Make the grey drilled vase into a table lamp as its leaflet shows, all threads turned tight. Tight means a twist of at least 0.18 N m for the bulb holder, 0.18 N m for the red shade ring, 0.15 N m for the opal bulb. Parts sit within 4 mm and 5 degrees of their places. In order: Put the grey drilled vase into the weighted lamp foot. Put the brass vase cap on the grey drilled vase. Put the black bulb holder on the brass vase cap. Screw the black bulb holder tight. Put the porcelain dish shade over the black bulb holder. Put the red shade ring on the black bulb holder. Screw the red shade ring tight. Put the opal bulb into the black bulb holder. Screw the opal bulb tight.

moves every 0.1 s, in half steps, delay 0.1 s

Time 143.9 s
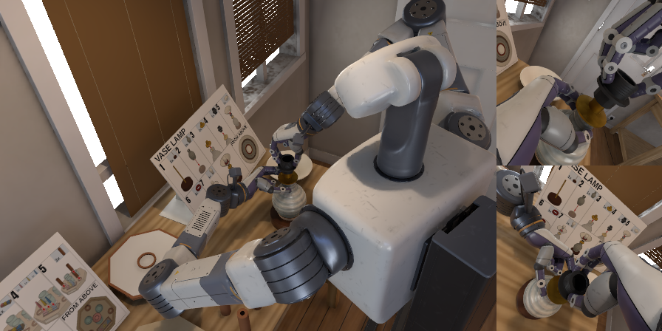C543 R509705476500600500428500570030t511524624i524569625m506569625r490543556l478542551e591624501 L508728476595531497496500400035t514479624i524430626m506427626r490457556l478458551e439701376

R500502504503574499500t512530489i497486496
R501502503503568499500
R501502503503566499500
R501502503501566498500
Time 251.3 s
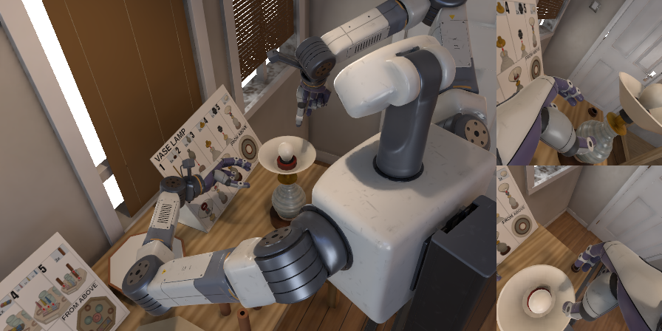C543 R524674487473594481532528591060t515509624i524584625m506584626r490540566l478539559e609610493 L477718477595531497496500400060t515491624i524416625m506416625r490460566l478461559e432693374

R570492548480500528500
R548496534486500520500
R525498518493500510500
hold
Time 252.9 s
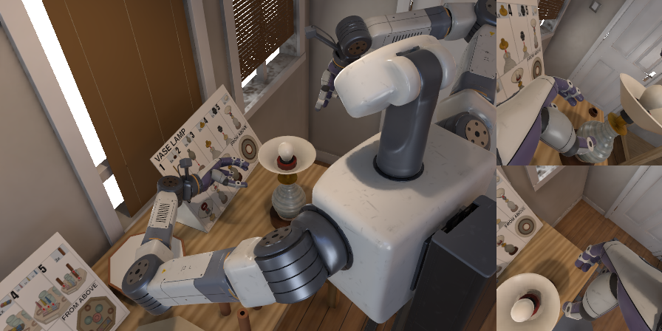C543 R534672494460587471527541587060t515509624i524584625m506584626r490540566l478539559e629622491 L477718477595531497496500400060t515491624i524416625m506416625r490460566l479461560e432693374

hold
hold
hold
hold
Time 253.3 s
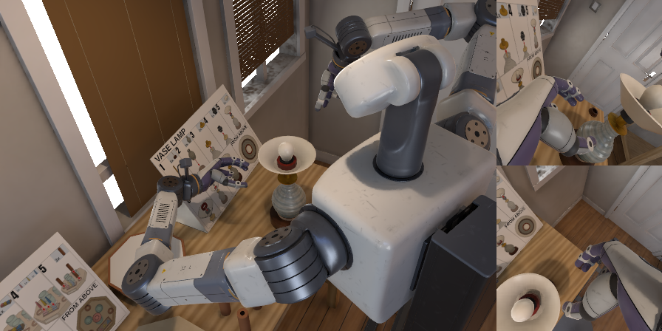C543 R534672494460587471527541587060t515509624i524584625m506584626r490540566l478539559e629622491 L477718477595531497496500400060t515491624i524416625m506416625r490460566l479461560e432693374

done
